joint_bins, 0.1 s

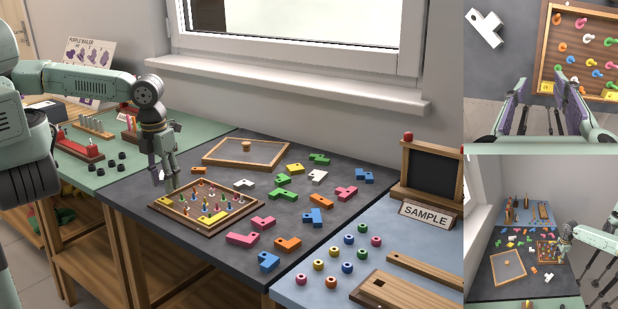R joints -79 109 87 132 76 79 -60, 578 67 58, 3 0 -100, 13 -99 0, 48. Torso joints 604. Base. Camera -33 -834 590, 63 66 -40, 70 -71 -8

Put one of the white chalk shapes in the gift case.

129 128 132 113 125 129 119 113 128 128 128 128
